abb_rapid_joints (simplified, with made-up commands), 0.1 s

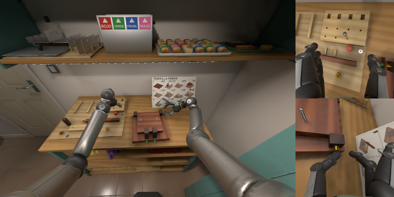R joints 49 -6 54 41 -53 -82 5, 731 -160 73, 28 69 -67, 91 3 41, 21, tips 0 -20 145, 23 101 131, 0 19 147, -23 98 133. L joints 29 15 -15 93 4 -93 103, 695 288 162, 46 25 -85, 15 -97 -21, 126, tips 0 73 146, 23 -75 146, 0 -72 148, -23 -75 148. Torso joints 852. Base. Head 0 41. Camera 141 -3 726, 75 0 -66, 0 -100 0
T_ROB_R: MoveAbsJ [48.7,-5.6,53.7,41.4,-52.6,-81.9,4.9], v10, fine, tool0;
T_ROB_R: g_MoveTo 21.3;
T_ROB_R: Set_thumb [0.0,-20.2,145.1];
T_ROB_R: Set_index [23.0,100.9,130.8];
T_ROB_R: Set_middle [0.0,18.8,146.9];
T_ROB_R: Set_ring [-23.0,98.5,132.8];
T_ROB_L: MoveAbsJ [28.8,14.7,-15.4,92.9,4.4,-92.8,102.7], v10, fine, tool0;
T_ROB_L: g_MoveTo 126.1;
T_ROB_L: Set_thumb [0.0,72.7,146.1];
T_ROB_L: Set_index [23.0,-75.2,146.1];
T_ROB_L: Set_middle [0.0,-72.0,147.5];
T_ROB_L: Set_ring [-23.0,-74.5,148.1];
Set_torso [851.8];
Set_base [0.0,0.0,0.0];
Set_head [-0.1,41.1];

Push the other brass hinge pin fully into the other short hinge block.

T_ROB_R: MoveAbsJ [48.4,-6.2,53.6,41.5,-52.6,-81.5,5.2], v50, fine, tool0;
T_ROB_R: g_MoveTo 24.6;
T_ROB_R: Set_thumb [0.0,-23.2,146.1];
T_ROB_R: Set_index [23.0,103.1,128.6];
T_ROB_R: Set_middle [0.0,18.7,147.0];
T_ROB_R: Set_ring [-23.0,102.8,128.5];
T_ROB_L: MoveAbsJ [28.8,14.7,-15.3,92.9,4.4,-92.8,102.6], v10, fine, tool0;
T_ROB_L: Set_thumb [0.0,75.3,145.1];
T_ROB_L: Set_index [23.0,-74.2,146.5];
T_ROB_L: Set_middle [0.0,-73.7,147.0];
T_ROB_L: Set_ring [-23.0,-75.4,145.6];
